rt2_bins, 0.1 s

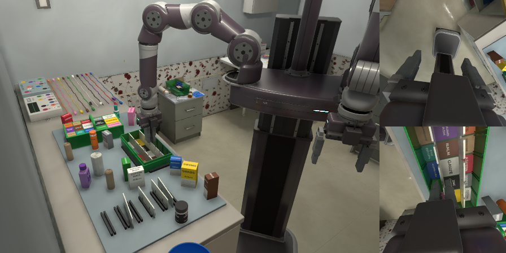R 80 -541 79, 0 -1 -100, 77 -63 1, 13. L 335 100 299, 0 0 -100, 0 -100 0, 94. Base. Camera 977 -102 718, -83 -24 -50, -29 96 2

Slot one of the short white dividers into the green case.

0 138 134 139 128 128 128 220 128 128 128 128 128 128 0 128 128 128
